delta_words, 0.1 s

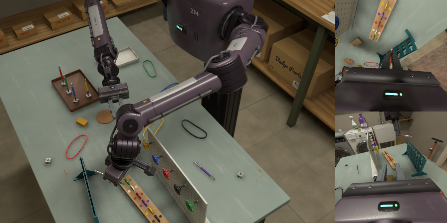R -193 1006 928, 25 26 -93, -97 0 -26, 23. L -171 992 640, -23 96 12, -45 0 -89, 6. Base. Camera 1191, -1 73 68, 100 1 0

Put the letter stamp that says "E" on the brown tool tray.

R left 2 away 2 tipaway 0 L left 2 up 1 away 2 tipaway 0 close 6 B500499499
